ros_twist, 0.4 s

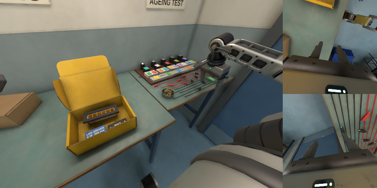R 304 -582 96, -8 -26 -96, 98 -17 -3, 83. L 314 193 187, 1 14 -99, -100 2 0, 46. Base. Head -30 40. Camera 114 -42 383, 66 -38 -64, -50 -87 0

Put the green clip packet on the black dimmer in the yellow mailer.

right_twist: {linear: {x: -0.035, y: -0.255, z: -0.024}, angular: {x: -0.24, y: 0.02, z: -0.08}}
right_gripper: {position: 0.083}
left_twist: {linear: {x: 0.000, y: 0.000, z: 0.000}, angular: {x: 0.00, y: 0.00, z: 0.00}}
left_gripper: {position: 0.046}
cmd_vel: {linear: {x: 0.000, y: 0.000}, angular: {z: 0.000}}
head: {pan: 0.00, tilt: 0.00}
